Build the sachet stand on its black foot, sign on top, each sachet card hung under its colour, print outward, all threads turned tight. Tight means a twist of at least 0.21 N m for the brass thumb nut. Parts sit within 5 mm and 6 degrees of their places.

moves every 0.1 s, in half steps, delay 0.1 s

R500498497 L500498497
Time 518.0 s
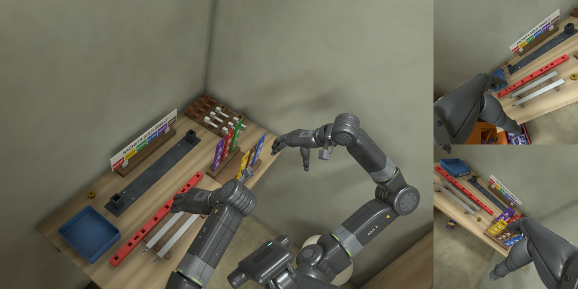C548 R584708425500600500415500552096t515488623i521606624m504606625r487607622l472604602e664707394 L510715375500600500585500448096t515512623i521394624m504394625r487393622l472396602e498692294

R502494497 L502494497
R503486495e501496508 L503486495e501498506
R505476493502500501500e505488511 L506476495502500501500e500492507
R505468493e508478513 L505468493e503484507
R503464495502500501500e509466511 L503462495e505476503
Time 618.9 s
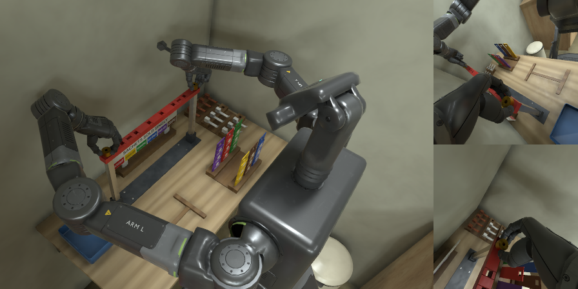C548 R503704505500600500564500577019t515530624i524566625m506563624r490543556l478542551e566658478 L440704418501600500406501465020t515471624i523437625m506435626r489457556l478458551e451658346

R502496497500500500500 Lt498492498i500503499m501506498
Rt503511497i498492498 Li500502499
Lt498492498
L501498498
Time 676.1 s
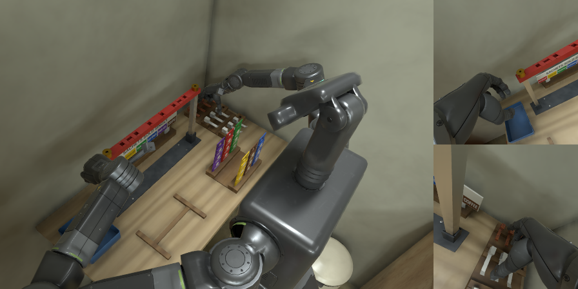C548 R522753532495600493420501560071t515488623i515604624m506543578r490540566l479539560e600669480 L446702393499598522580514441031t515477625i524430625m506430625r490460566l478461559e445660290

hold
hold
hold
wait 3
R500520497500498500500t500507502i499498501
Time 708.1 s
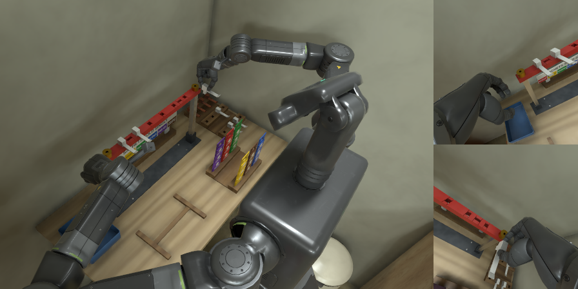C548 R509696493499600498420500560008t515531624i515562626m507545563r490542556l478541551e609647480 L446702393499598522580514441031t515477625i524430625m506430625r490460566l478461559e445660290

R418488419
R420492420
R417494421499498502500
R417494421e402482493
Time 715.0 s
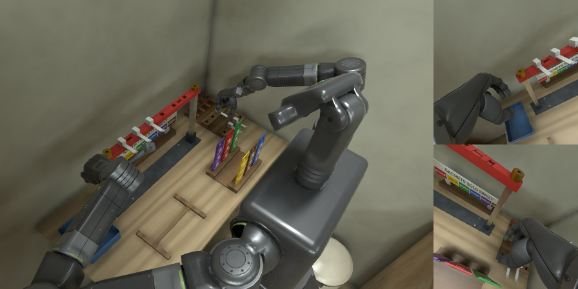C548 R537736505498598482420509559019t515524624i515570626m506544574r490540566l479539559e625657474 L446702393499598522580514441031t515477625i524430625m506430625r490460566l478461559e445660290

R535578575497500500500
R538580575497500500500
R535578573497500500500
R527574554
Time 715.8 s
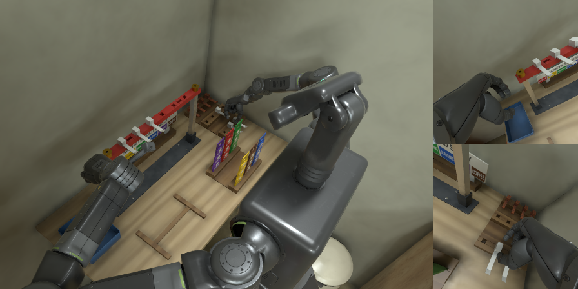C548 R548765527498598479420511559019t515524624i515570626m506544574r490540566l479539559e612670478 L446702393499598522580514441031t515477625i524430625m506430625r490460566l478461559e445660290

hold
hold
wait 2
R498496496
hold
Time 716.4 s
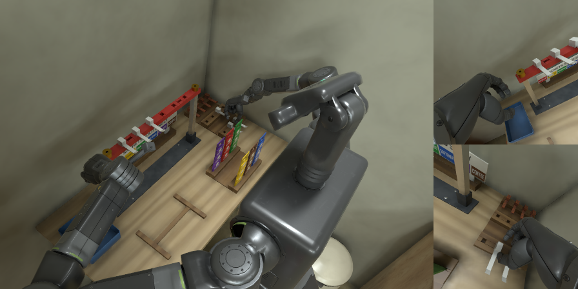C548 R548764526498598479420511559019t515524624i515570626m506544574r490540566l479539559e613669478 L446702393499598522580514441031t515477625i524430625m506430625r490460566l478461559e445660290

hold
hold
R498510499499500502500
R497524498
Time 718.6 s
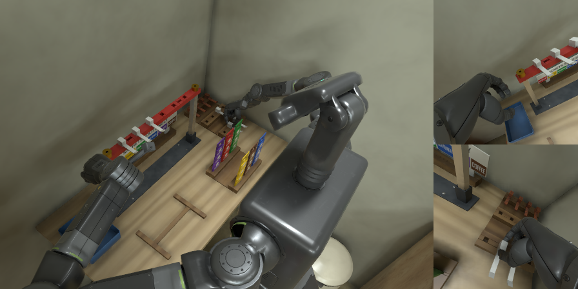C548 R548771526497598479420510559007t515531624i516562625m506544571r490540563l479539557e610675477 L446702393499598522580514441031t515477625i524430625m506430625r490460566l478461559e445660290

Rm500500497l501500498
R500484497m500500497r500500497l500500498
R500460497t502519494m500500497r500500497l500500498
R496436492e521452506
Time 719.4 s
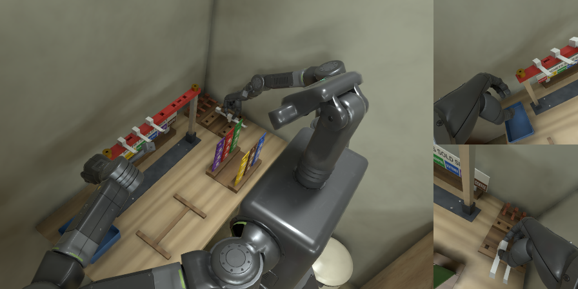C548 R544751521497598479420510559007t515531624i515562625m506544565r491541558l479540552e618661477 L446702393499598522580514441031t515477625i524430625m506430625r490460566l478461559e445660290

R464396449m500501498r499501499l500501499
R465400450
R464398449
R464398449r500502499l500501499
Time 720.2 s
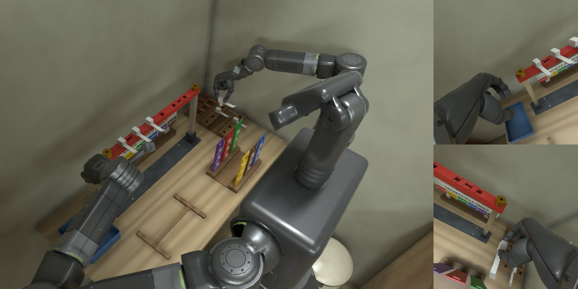C548 R527709500497598479420510560008t515531624i515562625m506545563r490543556l478542551e624653475 L446702393499598522580514441031t515477625i524430625m506430625r490460566l478461559e445660290

R443414443e463472512
R437422441e451470515
R431432436e441468515
R421444436 Le500496500
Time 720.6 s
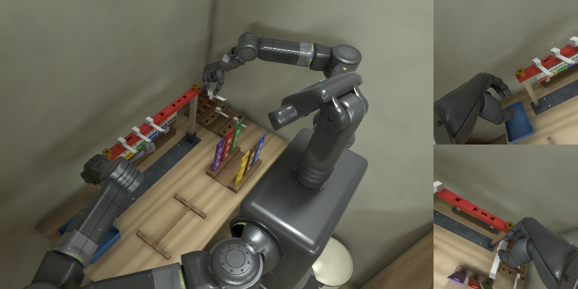C548 R515695491497598479420510559008t515531624i515562625m506545563r490543556l478542551e615647478 L446702393499598522580514441031t515477625i524430625m506430625r490460566l478461559e445660290

R412462434
R405478437
R403498440
R401506441
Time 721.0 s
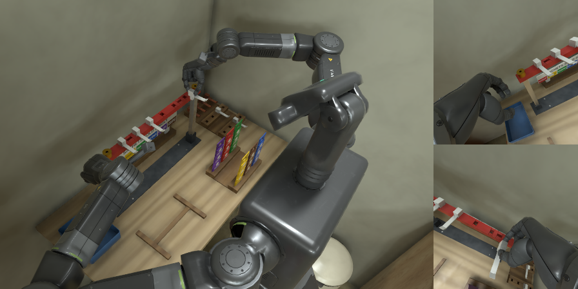C548 R496691478497598479420510559008t515531624i515562625m506545563r490543556l478542551e596640481 L446702393499598522580514441031t515477625i524430625m506430625r490460566l478461559e445659290

R403512443499500502500
R415518450
R438528462
R466526476
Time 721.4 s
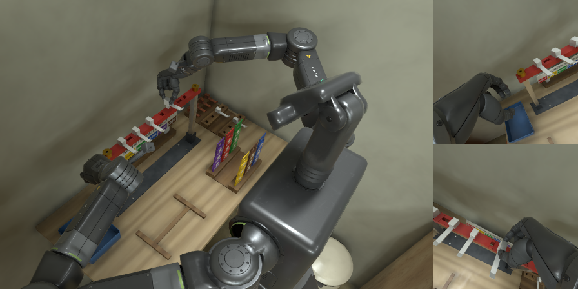C548 R478695469497598478420511559008t515531624i515562625m506545563r490543556l478542551e578640480 L446702393499598522580514441031t515477625i524430625m506430625r490460566l478461559e445659290

R487516490
R500502497
hold
hold
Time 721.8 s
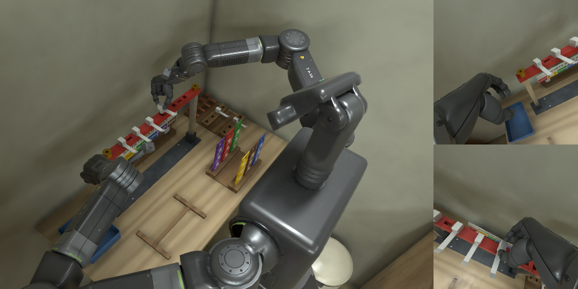C548 R476697468497598478420510559008t515531624i515562625m506545563r490543556l478542551e576641479 L446702393499598522580514441031t515477625i524430625m506430625r490460566l478461559e445659290

hold
hold
R503498500
hold
hold
R503498500
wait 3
R502502497503504500500
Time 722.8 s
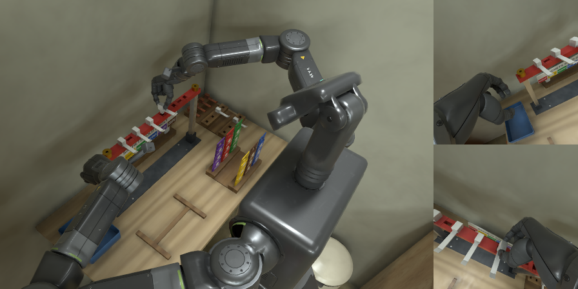C548 R476697468497598478420510559008t515531624i515562625m506545563r490543556l478542551e576641479 L446702393499598522580514441031t515477625i524430625m506430625r490460566l478461559e445659290

R502506497506508499500
R502510497
R501510498e498496499
R503510500
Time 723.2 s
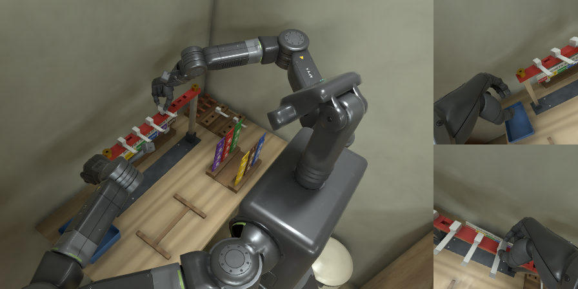C548 R476699468496598481422509562008t515531624i515562625m506545563r490543556l478542551e575641479 L446702393499598522580514441031t515477625i524430625m506430625r490460566l478461559e445660290

R503508500
R503508500
R501510498
R501510498
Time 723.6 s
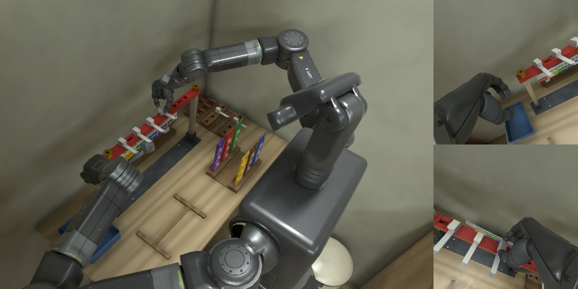C548 R476702468496598481422509562008t515531624i515562625m506545563r490543556l478542551e575642479 L446702393499598522580514441031t515477625i524430625m506430625r490460566l478461559e445660290

R501510498
hold
hold
hold
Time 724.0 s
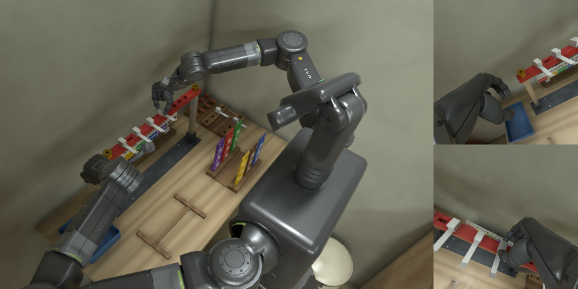C548 R476703468496598481422509562008t515531624i515562625m506545563r490543556l478542551e575642479 L446702393499598522580514441031t515477625i524430625m506430625r490460566l478461559e445660290

Rt502510497i502491497
Rt499500500i500499500
Rt500499500i500501500
Rt500498500i500501500
Rt500499500i500502500
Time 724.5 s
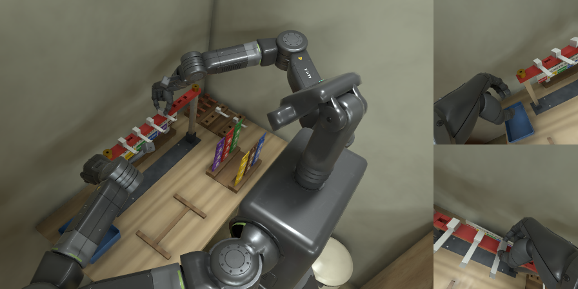C548 R476703468496598481422509562011t514529624i515564625m506545563r490543556l478542551e575642479 L446702393499598522580514441031t515477625i524430625m506430625r490460566l478461559e445660290

Rt500498500i500503500
Rt501497500i500504500
Rt500497500i500502500m500500501
Ri500502500m500499505r500499502l500499501
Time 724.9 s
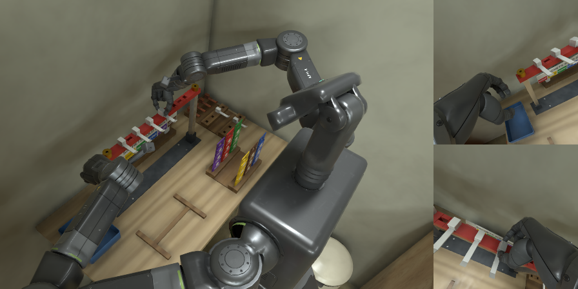C548 R476703468496598481422509562015t515526624i515567625m506545563r490543556l478542551e575642479 L446702393499598522580514441031t515477625i524430625m506430625r490460566l478461559e445660290

Rt500498500m500498507r500498506l501498505
R503484500m500498508r500498504l500498504
R503462500i499501500m500500506r500497504l501498506
R512444514503500500500m500500504r500499505
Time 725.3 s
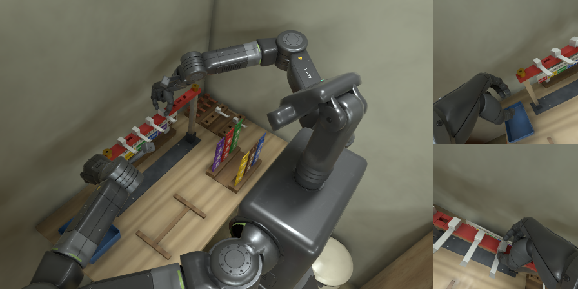C548 R476701468496598481422509562017t515524624i515569625m506543571r490541560l478540555e575641479 L446702393499598522580514441031t515477625i524430625m506430625r490460566l478461559e445660290

R527442536504500498500i500501500l501500504
R547454564507498498500m500500502l500500502
R562470583507498498500r500500502e562494508
R567480593507498498500r500500501e568500507
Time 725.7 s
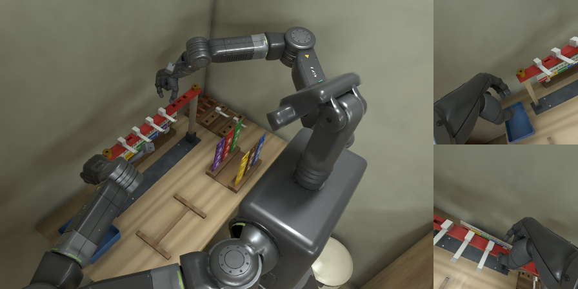C548 R483692477498599484422508562018t515524624i515570625m506543574r490540565l479539559e584639480 L446702392499598522580514441031t515477625i524430625m506430625r490460566l478461559e445660290

R569486597508500496500e565504505
R566498594508498496500e558514504
R565514593511498496500e552516502
R562532586511498496500
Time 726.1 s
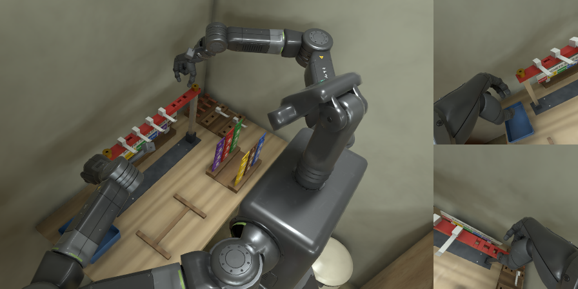C548 R497690496500599489421507562018t515524624i515570625m506543574r490540566l478539559e597641481 L446702393499598522580514441031t515477625i524430625m506430625r490460566l478461559e445660290

R562550583511500496500
R558564578510498497500
R552572573511498496500
R549578568511498496500
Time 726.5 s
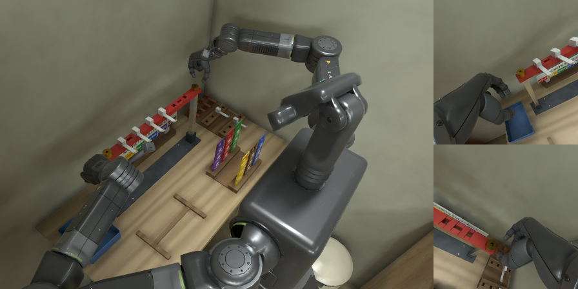C548 R509701514503600496421504561018t515524624i515570625m506543574r490540566l478539559e604647481 L446702393499598522580514441031t515477625i524430625m506430625r490460566l478461559e445660290

R543584561511498496500e510524500
R543588559511500496500e507522501
R540590553511500496500e497524500
R541594552510498497500e497528500
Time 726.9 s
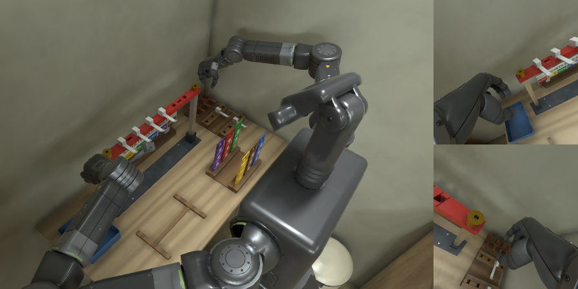C548 R519719527506600503421503561018t515524624i515570625m506543574r490540566l478539559e605652481 L446702393499598522580514441031t515477625i524430625m506430625r490460566l478461559e445660290

R538594552510498497500e490530500
R538594552510498497500e482534501
R538594552510498497500
R539596551510498497500
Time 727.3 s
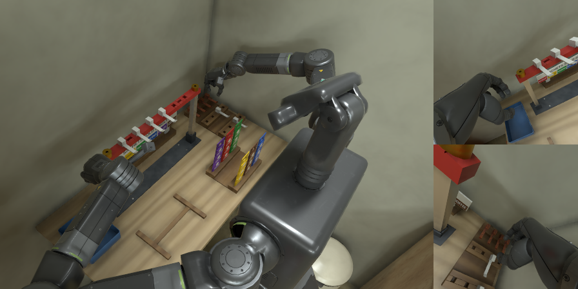C548 R527739538509599509420501560018t515524624i515570625m506543574r490540566l478539559e601659481 L446702393499598522580514441031t515477625i524430625m506430625r490460566l478461559e445659290

R539594551511500496500
R533590543510500497500
R521580529
R512558514
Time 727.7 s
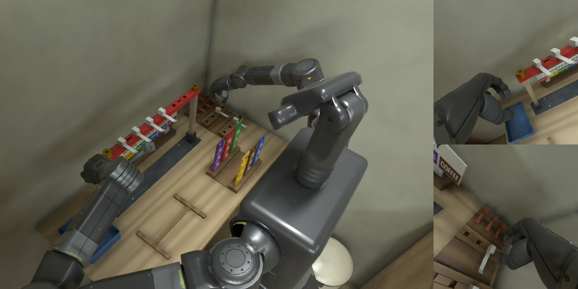C548 R534759548511598515419500559018t515524624i515570625m506543574r490540566l478539559e595671480 L446702393499598522580514441031t515477625i524430625m506430625r490460566l478461559e445660290

R504526505503500500500
R500502500
hold
hold
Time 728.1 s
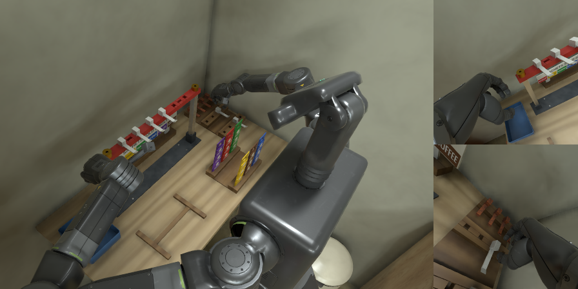C548 R535764549511598516419499559018t515524624i515570625m506543574r490540566l478539559e593674479 L446702393499598522580514441031t515477625i524430625m506430625r490460566l478461559e445659290

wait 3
R500496497
hold
hold
R496510495
R494522495500498500500
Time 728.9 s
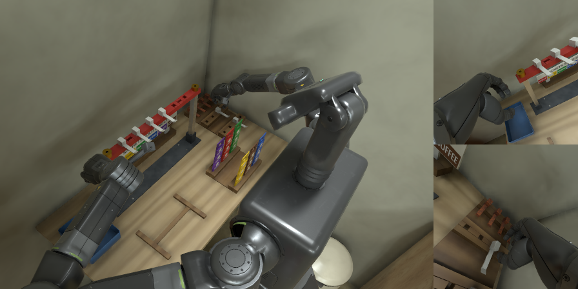C548 R534765549511598516419499559018t515524624i515570625m506543574r490540566l478539559e592675479 L446702393499598522580514441031t515477625i524430625m506430625r490460566l478461559e445659290

R495530496
R498528499
R501518498500500500500
hold
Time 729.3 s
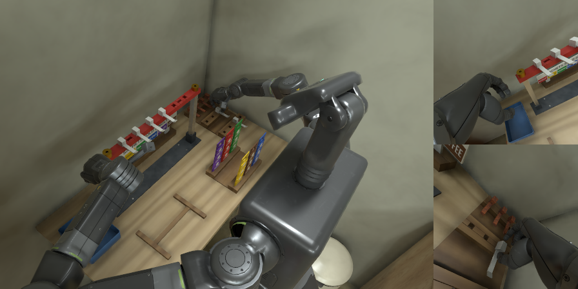C548 R534771549511598516419500558018t515524624i515570625m506543574r490540566l478539559e589680477 L446702393499598522580514441031t515477625i524430625m506430625r490460566l478461559e445660290

hold
hold
Rt500504500i499496500
hold
Rt500504500i500496500
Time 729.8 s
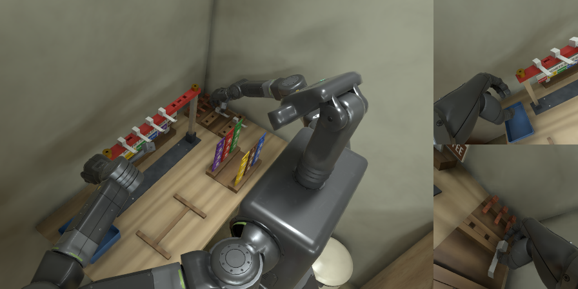C548 R534771549511598516419500558015t515526624i515569625m506543574r490540566l478539559e589681477 L446702393499598522580514441031t515477625i524430625m506430625r490460566l478461559e445659290

Rt500504500i500495500
hold
Rt500504500i500496500
Rt501500500i500499500
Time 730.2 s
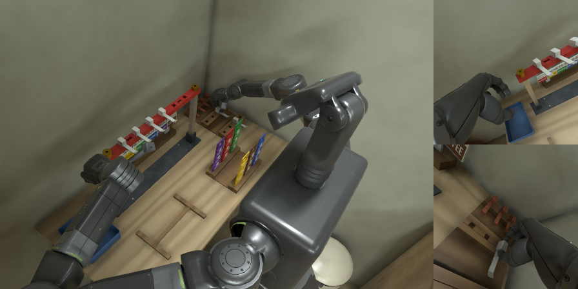C548 R534771549511598516419500558010t515529624i515565625m507543574r490540566l478539559e589681477 L446702393499598522580514441031t515477625i524430625m506430625r490460566l478461559e445660290

Rt501507498i501492498m500500499r500500499l501500499
Rt501514495i502485495m500500497r500500497l501500497
Rt501519494i503481493
Rm500500497r500500497
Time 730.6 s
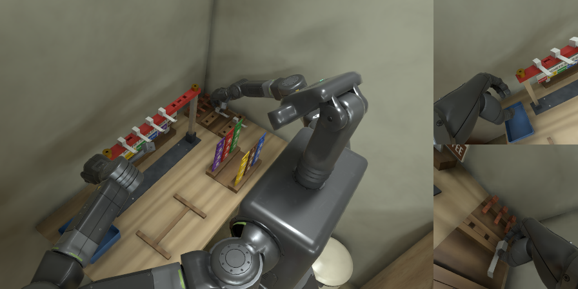C548 R534771549511598516419500558007t515531624i515563625m507543572r490540564l479539557e589681477 L446702393499598522580514441031t515477625i524430625m506430625r490460566l478461559e445660290

Rt501519494i503481493m500500497r500500497l501501497
R500484497t502519494m500500497
R500462497m500500497r500500497e510462513
R499436492m500500497r500500497l500500498e524438518
